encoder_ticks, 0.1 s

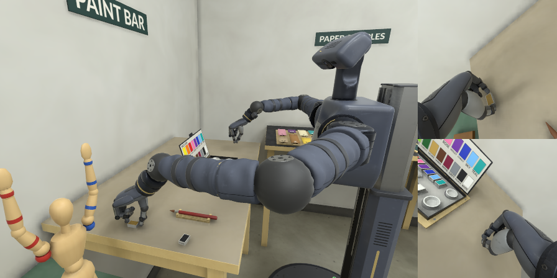R joints 104 80 -105 122 69 -53 35, 495 -313 66, 5 2 -100, 97 25 5, 0, tips 14 37 123, 19 48 125, 6 44 68, -10 41 61, -21 40 55. L joints 92 66 -102 88 67 -46 39, 630 417 19, 5 0 -100, -99 -9 -5, 18, tips 15 -23 125, 15 -69 126, 6 -44 74, -10 -40 66, -21 -39 60. Torso joints 616. Camera 226 866 433, 33 -90 -28, -94 -34 -1
3231,2963,849,3441,2839,1449,2446,0,14,37,123,19,48,125,6,44,68,-10,41,61,-21,40,55,3099,2796,891,3050,2812,1520,2490,18,15,-23,125,15,-69,126,6,-44,74,-10,-40,66,-21,-39,60,616

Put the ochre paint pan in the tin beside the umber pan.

3231,2963,849,3441,2839,1449,2447,0,15,40,122,19,51,125,6,44,68,-10,41,61,-21,40,55,3095,2795,890,3048,2810,1524,2493,1,15,-28,125,15,-63,126,6,-43,74,-10,-40,66,-21,-39,60,616
